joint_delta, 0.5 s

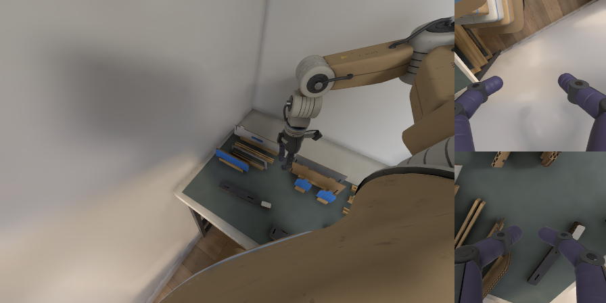R joints 99 65 -118 118 -71 -3 -8, 287 -393 135, -5 2 -100, -86 52 5, 17, tips 0 -17 146, 0 16 147. L joints 10 143 49 130 -76 74 69, 180 297 503, 0 1 -100, 4 100 1, 60, tips 0 39 146, 0 -38 146. Torso joints 587. Base. Head -31 52. Camera 82 -40 650, 53 -32 -79, -52 -85 0

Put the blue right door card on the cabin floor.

R500500500499500500499501t500500500 L499501500499500500499501t500500500i500500500 B515506521
